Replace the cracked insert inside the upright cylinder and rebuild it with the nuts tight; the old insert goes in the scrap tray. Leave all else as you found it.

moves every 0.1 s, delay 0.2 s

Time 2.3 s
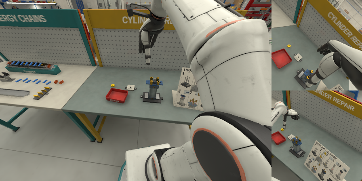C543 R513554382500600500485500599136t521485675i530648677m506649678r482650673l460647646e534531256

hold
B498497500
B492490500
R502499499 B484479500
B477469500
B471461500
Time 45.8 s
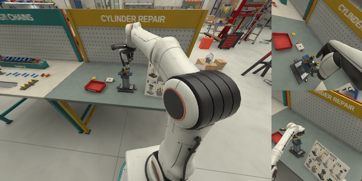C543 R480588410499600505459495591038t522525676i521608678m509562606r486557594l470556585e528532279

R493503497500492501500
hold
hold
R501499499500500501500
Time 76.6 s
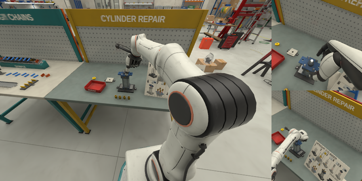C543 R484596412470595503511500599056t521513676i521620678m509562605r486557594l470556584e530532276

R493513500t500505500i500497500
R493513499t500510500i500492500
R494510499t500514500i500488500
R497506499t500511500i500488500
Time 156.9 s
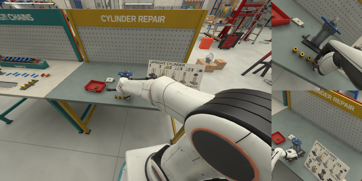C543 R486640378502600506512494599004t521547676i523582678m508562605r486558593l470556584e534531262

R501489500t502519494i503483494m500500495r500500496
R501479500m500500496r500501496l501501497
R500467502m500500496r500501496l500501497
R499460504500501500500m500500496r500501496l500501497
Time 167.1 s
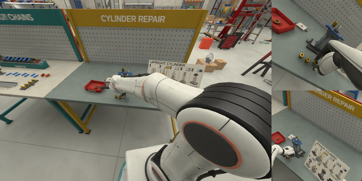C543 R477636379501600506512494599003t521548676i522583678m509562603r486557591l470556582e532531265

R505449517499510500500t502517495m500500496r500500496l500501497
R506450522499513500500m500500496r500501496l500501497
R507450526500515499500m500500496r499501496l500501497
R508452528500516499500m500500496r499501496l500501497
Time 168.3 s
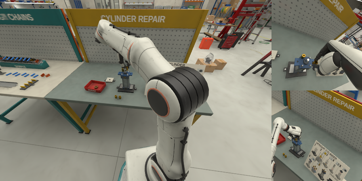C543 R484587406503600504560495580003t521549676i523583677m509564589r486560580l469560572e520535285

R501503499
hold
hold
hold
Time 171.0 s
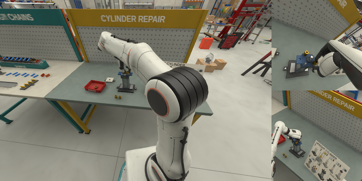C543 R484597405504600504559494580019t521539676i522594678m509564592r485561583l468559575e520534284

Rm499500508r500498507l501500504
Rl500500502
Rr500500503l500500502
Rr500500501
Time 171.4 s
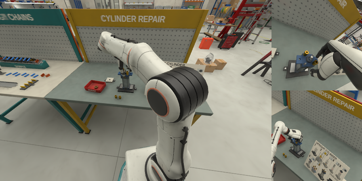C543 R484597405504600504559494580038t521525676i521608678m509562605r486557592l469557582e520534284

Rl501499501
R504494497l501499501
R508484493l501499501
R512478485500497500500
R514478476500491500500
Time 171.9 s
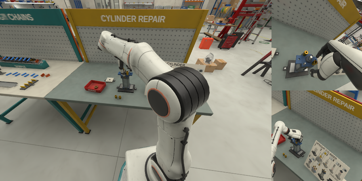C543 R485595405504600504559494580039t521525676i521608678m509562605r486557593l470556584e521534284

R512488470500486500500
R507502468500484500500
R500517468500483500500
R494529470500482500500
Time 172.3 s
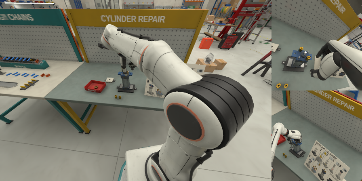C543 R489589395503600505546494588039t521525676i521608678m509562605r486557594l470556584e528532273

R489537475500484500500
R485543481500488500500
R481546486500491501500
R480547491500493501500
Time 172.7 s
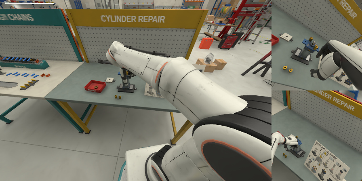C543 R485602383503600506523493597039t521525676i521608678m509562605r486557594l470556584e536531259

R479545495500495501500
R479544497499497501500
R481538499500498501500
R486528501
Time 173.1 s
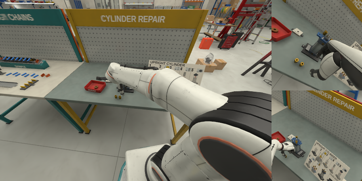C543 R476623379502600506513494599039t521525676i521608678m509562605r486557594l470556584e535531261

R491517500
R497507500
hold
hold
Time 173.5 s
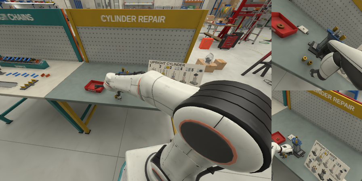C543 R471634379502600506512494599039t521525676i521608678m509562605r486557594l470556584e531531267

hold
hold
R497505501t500506500i500495500
R493512502t500511500i500490500
R492515502499500500500t500512500i500489500
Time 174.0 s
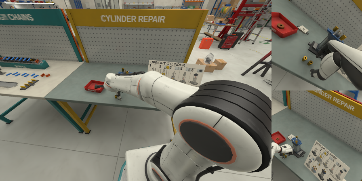C543 R471634379501600506512494599039t521525676i521608678m509562605r486557594l470556584e531531267

R493513501t500510500i500489500
Rt500509500i500489500
R500501500t500508500i500489500
R501499499t500508500i501489500
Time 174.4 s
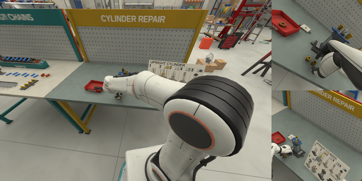C543 R467640380502600505512495599021t521537676i522597678m509562605r486557594l470556584e527532271

Rt500507500i500495500
Rt500502500i500496500
R501499500t500498500
Rt500504498i501491497m500500498r500501498l500500499
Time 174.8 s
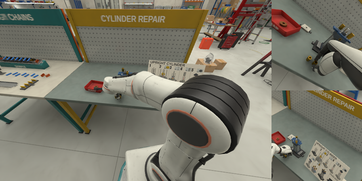C543 R467640380501600505512495599006t521547676i522585678m509562605r486557594l470556584e527532272

Rt501512496i502486495m500500495r500500496l501500496
R501498500t502518495i503483494r500500496l501501496
R501489500m500500495r500500496l501501496
R501477500m500500496r500500496l501501496
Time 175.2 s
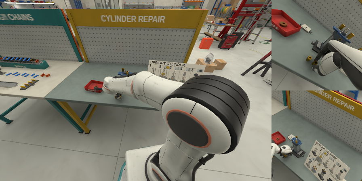C543 R467640380501600505512495599004t521546676i523581677m509562603r486557592l470556583e527532272

R502465502500499500500m500500496r500501496
R503458504500497500500m500500496r500501496l500501497
R505453508500495500500m500500496r500501496l500501497
R507452512499493500500m500500496r500501496l500501497
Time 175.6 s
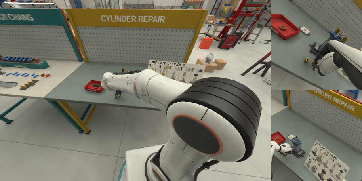C543 R467632380501600506511494599003t521547676i523581677m509563598r486557586l470557578e529531269

R509452517499491500500m500500496r500501497l500501497
R511453521500489501500m500500496r499501497
R513455524501487501500
R514456527501486500500m500501497r499502499l500501499
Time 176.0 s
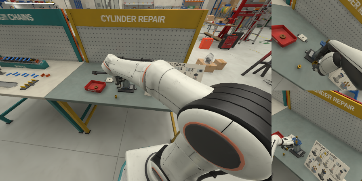C543 R470611386501600505501495600004t521548676i523582677m509563593r486558582l469558574e532531265

R515460529500485500500
R516463531500483500500
R518467533501482501500r500502499
R518473532501482501500
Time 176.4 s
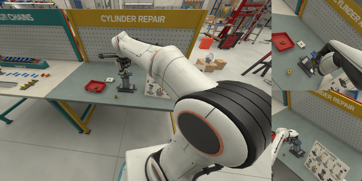C543 R475593397499600505480495598004t521548676i523582677m509564589r485560580l469560572e531531269

R517483531501484500500
R515493528501485500500
R511508520500489501500
R507521511500494501500
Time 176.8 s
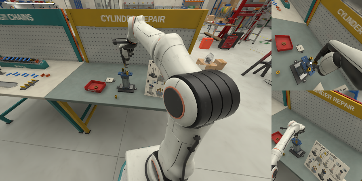C543 R482581411498600505455495589004t521548676i523582677m509564589r486561579l469560572e529533282

R503526504
R502522500
R501512498
hold
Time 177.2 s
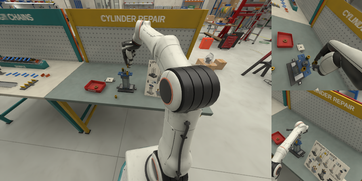C543 R485588418497600504445495584004t521548676i523582677m509564589r486561579l469560572e528535289

hold
hold
hold
R500500499t503517495i502485495
R500502499
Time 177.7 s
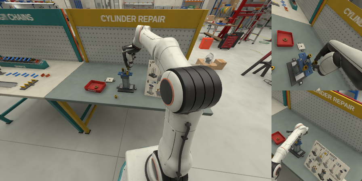C543 R485591418497600504446494584004t521548676i523582677m509564589r486561579l469560572e529535288

R500505499
R500508499
R501509498
R501508498
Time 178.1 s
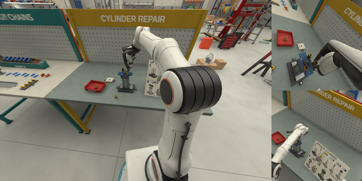C543 R485593418497600504446494584004t522548676i523582678m509564589r486561579l469560572e529535288

R501508499
hold
hold
hold
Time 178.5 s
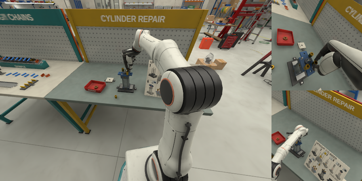C543 R485596418497600505446494584004t522548676i523582678m509564589r486561579l469560572e529534288

hold
R500501499t501508498i501492498
Rt501500500i500499500
Rt500499500i500501500
Rt500498500i500501500
Rt500498500i500502500
Rt500498500i499503500
Rt500491500i499511500m500498506r500497504l501497503
Rt500487500i499516500m500499506r500496505l500498504
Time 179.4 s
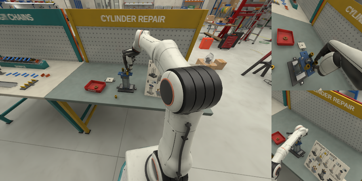C543 R485597417497600504446495584008t521545676i523584678m509564589r486561579l469560572e529534288

Rt500483500i499519500m500498511r500497509l501497508
Rt500487500i499514500m500500507r500499506l501499505
Ri500508500m500501506
Rm500500506r500500503l501500502
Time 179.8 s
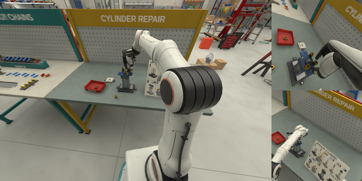C543 R485597417497600504446495584027t521532676i521600678m509562596r486557585l469557577e529534288

Rr500500503l500500502
R501495499r500500503l500500502
R501484499r500500503l500500503
R501471495500502500500
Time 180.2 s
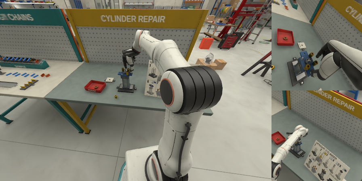C543 R485597418497600504446495584039t521525676i521608678m509562604r486557590l470556581e529534288

R503461486500506500500r500500502
R504461476500511500500l501499501
R504471468500515500500
R502488465500517499500
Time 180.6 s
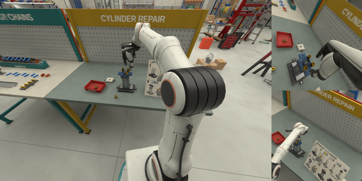C543 R485586415497600504449495586039t521524676i521608678m509562605r486557593l469556584e529534285

R500501464500518499500
R496513464500518499500
R492525465499518499500
R488534468499517499500
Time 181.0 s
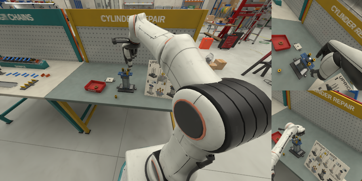C543 R486579401498600506472493596039t521524676i521608678m509562605r486557594l470555585e532531269

R484542473499514499500
R481545479499511499500
R479548484499509499500
R478549487499507499500
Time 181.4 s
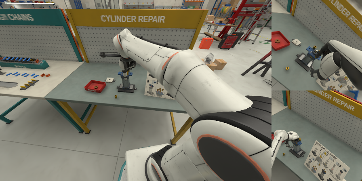C543 R481593388500600507498493600039t521524676i521608678m509562605r486557594l470555585e536531259

R478549491499505500500
R478546495500503500500
R479544497500502500500
R481539498
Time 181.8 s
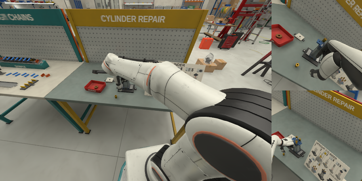C543 R472614382501600506509494599039t521524676i521608678m509562605r486557594l470555585e534531263

R485530500
R490520500500500501500
R496509500
hold
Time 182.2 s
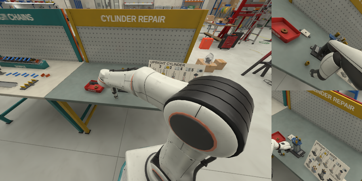C543 R463631382502600506511494599039t521524676i521608678m509562605r486557594l470555585e527532271

hold
R501499499
hold
hold
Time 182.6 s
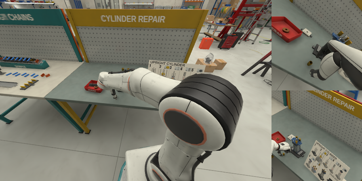C543 R462634382502600506511494599039t521524676i521608678m509562605r486557594l470555585e526532272

R497506500t500502500i500498500
R494513500t500508500i500493500
R492516500500501500500t500512500i500488500
R493513500t500512500i500488500
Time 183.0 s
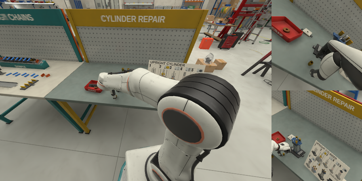C543 R461636382501600506511494599038t521525676i521607678m509562605r486557594l470555585e525532273

R496507500t500510500i500487500
Rt500509500i501487500
Rt500509500i500492500
Rt500509500i500494499
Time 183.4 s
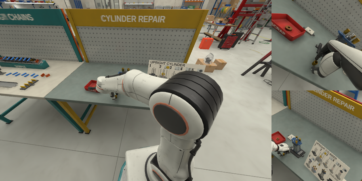C543 R458640382502600506512494599016t521539676i522592678m509562605r486557594l470555585e522533276

Rt500502499i500494498m500500499r500500499l500500499
Rt500499500i500498500m499500500r499500500l500501500
Rt501504499i501494499m500500499r500500499l500500499
Rt502513497i502490497m500500496r500500496l501501497
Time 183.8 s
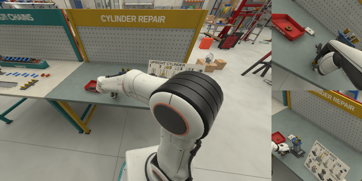C543 R458640382502600506512494599005t521546676i522584678m509562605r486557594l470555584e522533276

R501498500t502518495i503483494
R501489500m500500495r500500496l501501496
R502478500500499500500t501517495i503483494m500500495r500500496l501501496
R504466504500496500500r500500496
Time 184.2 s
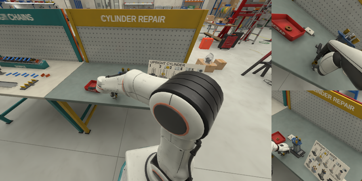C543 R458640382502600506512494599003t522548676i523582678m509562601r486557590l470556581e522533276

R506459509500493500500m500500496r500501496l500501497
R509455513500489501500m500500496r500501496l500501497
R511453516500486501500
R512452519500485500500m500500496r500501496l500501497
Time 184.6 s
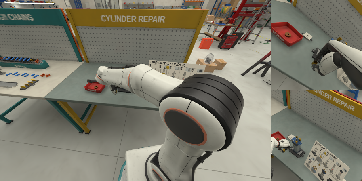C543 R460625385501600506504494600003t522548676i524582678m509562596r486557585l470558577e526532272

R513452521500484500500m500501496l500501497
R514454522500483500500
R514456522500482501500m500501497r499502498
R514460522500482501500
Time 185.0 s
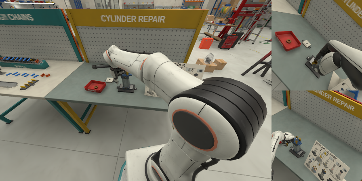C543 R464604393500600505481495598003t522548676i524582678m509563591r486558581l469559573e529531270

R514462522501483500500
R513470520501484500500
R511479516500487501500
R508495511500491501500
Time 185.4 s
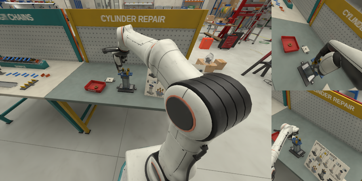C543 R470587403498600505456494589004t522548676i524582678m509563589r486560580l469559573e529532275

R504508505
R502519501500499500500
R501519499
R501513499
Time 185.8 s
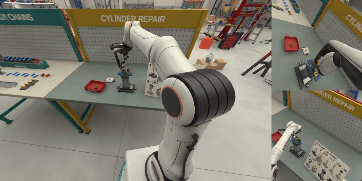C543 R472587407497600505446494584004t522548676i524582678m509563589r486560580l469559573e528533281

hold
hold
hold
hold
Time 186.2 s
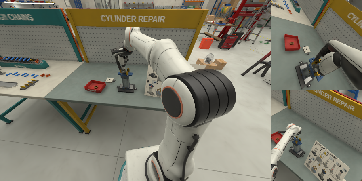C543 R472592407497600505446494584004t522548676i524582678m509563589r486560580l469559573e528533280

R501500500
R502501500
R502504500
R501506499t502517494m500501500r500502499
R500508499
R501508499
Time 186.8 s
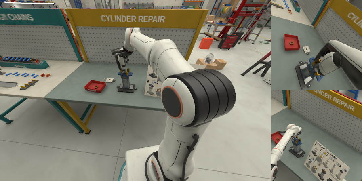C543 R472593408497600505446494584004t522548676i524582678m509563589r486560580l469559573e528533281

R501504499
hold
hold
hold
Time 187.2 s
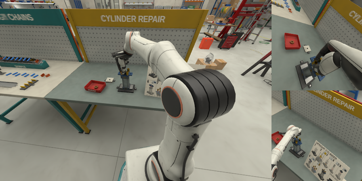C543 R472596408497600505446494584004t522548676i524582678m509564589r486561579l469559572e528533281

hold
R501499499t501509498i501492498
R501500499t500501500i500499500
Rt500499500i500501500
Rt500498500i500501500
Rt500498500i500502500
Rt500497500i500502500
Rt500491500i499511499m500497504r500497504l500498504
Rt499486501i498516500m500499505r500496505
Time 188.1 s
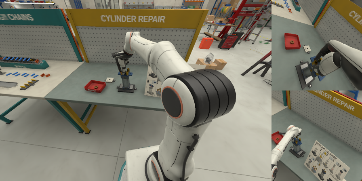C543 R472596408497600505446494584008t522545676i524585678m509564589r486561579l469559572e528533280

Rt499482500i498519500m500498510r500497510l501498508
Rt500487500i499514500m500500509l501499506
Rm499500509r500499505
Rm499500507r500500503l500500502
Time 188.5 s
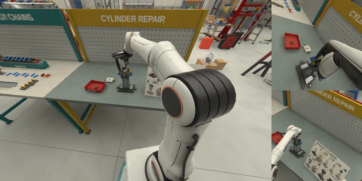C543 R472596408497600505446494584032t521529677i522603678m509562597r486557587l469557579e528533281

Rr500500503l500500502
R502496500r500500503l500500502
R506488503l501500502
R511479504500502500500l501499501
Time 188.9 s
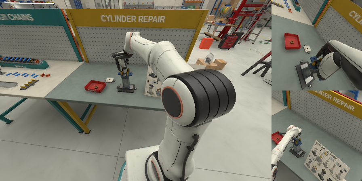C543 R472596408497600505446494584039t522524676i522608678m508562605r486557592l469556583e528533281

R516473504500507500500l501499501
R519473503499513500500t500498500i500502500
R517479500499516500500
R515486498499517499500t500496500i500504500
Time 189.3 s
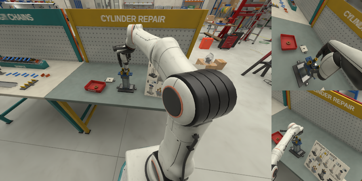C543 R477587410497600505452494588039t522524676i522608678m508562605r486557593l470555584e528533281

R513492497499517499500
R512495497499517499500
R511499496499517498500
R511503495499517498500t500498500i500503500
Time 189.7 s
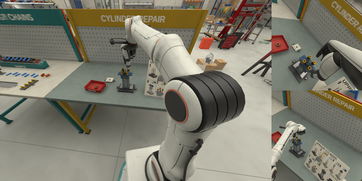C543 R484582409498600504476496597045t522521676i522612678m508562605r486557593l470555584e529532278

R510508495499517499500
R509513495499515499500
R507522496499512499500
R505528497499508499500
